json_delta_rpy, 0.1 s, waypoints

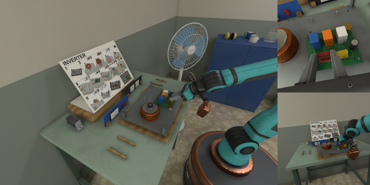R 418 268 912, 70 26 -67, 34 -94 0, 28. Base. Camera 77 818 1385, 62 -53 -58, -66 -75 -1

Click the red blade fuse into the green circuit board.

{"arm": {"position": {"x": -0.1, "y": 0.1, "z": -10.0}, "rotation": {"roll": 0.0, "pitch": 0.4, "yaw": -0.4}, "grip": 0.19}, "base": {"forward": -0.3, "left": 0.7, "turn_left": 0.0}}
